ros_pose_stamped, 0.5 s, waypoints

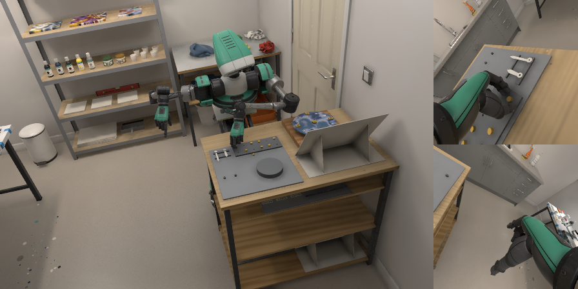R 400 -475 177, -1 0 -100, 94 -35 0, 70, tips 15 -12 123, 16 102 125, 6 44 74, -10 40 66, -22 39 60. L 484 -111 36, 0 1 -100, -87 50 1, 25, tips 16 -26 125, 23 -66 125, 6 -66 125, -10 -40 66, -22 -39 60. Base. Camera 2097 -416 1246, -80 10 -59, 21 97 -12
right_pose: {position: {x: 0.3997, y: -0.4751, z: 0.1772}, orientation: {x: -0.820, y: -0.572, z: 0.003, w: 0.000}}
right_gripper: {position: 0.0701}
right_thumb: {thumb_x: 0.0153, thumb_y: -0.0120, thumb_z: 0.1231}
right_index: {index_x: 0.0155, index_y: 0.1024, index_z: 0.1248}
right_middle: {middle_x: 0.0063, middle_y: 0.0438, middle_z: 0.0742}
right_ring: {ring_x: -0.0097, ring_y: 0.0398, ring_z: 0.0665}
right_little: {little_x: -0.0216, little_y: 0.0391, little_z: 0.0601}
left_pose: {position: {x: 0.4842, y: -0.1106, z: 0.0361}, orientation: {x: -0.500, y: 0.866, z: 0.004, w: 0.001}}
left_gripper: {position: 0.0250}
left_thumb: {thumb_x: 0.0155, thumb_y: -0.0264, thumb_z: 0.1247}
left_index: {index_x: 0.0234, index_y: -0.0663, index_z: 0.1253}
left_middle: {middle_x: 0.0061, middle_y: -0.0665, middle_z: 0.1251}
left_ring: {ring_x: -0.0095, ring_y: -0.0404, ring_z: 0.0655}
left_little: {little_x: -0.0216, little_y: -0.0388, little_z: 0.0597}
base: {forward: 0.0000, left: 0.0000, turn_left: 0.000}

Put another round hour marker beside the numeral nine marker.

right_pose: {position: {x: 0.3998, y: -0.4750, z: 0.1772}, orientation: {x: -0.819, y: -0.573, z: 0.002, w: 0.001}}
right_gripper: {position: 0.0698}
right_thumb: {thumb_x: 0.0157, thumb_y: -0.0116, thumb_z: 0.1231}
right_index: {index_x: 0.0154, index_y: 0.1053, index_z: 0.1237}
right_middle: {middle_x: 0.0064, middle_y: 0.0437, middle_z: 0.0749}
right_ring: {ring_x: -0.0097, ring_y: 0.0399, ring_z: 0.0664}
right_little: {little_x: -0.0214, little_y: 0.0391, little_z: 0.0600}
left_pose: {position: {x: 0.4850, y: -0.1110, z: 0.0305}, orientation: {x: -0.496, y: 0.869, z: 0.001, w: -0.003}}
left_gripper: {position: 0.0245}
left_thumb: {thumb_x: 0.0154, thumb_y: -0.0260, thumb_z: 0.1247}
left_index: {index_x: 0.0234, index_y: -0.0654, index_z: 0.1253}
left_ring: {ring_x: -0.0097, ring_y: -0.0405, ring_z: 0.0648}
left_little: {little_x: -0.0211, little_y: -0.0386, little_z: 0.0586}
base: {forward: 0.0001, left: 0.0000, turn_left: 0.000}
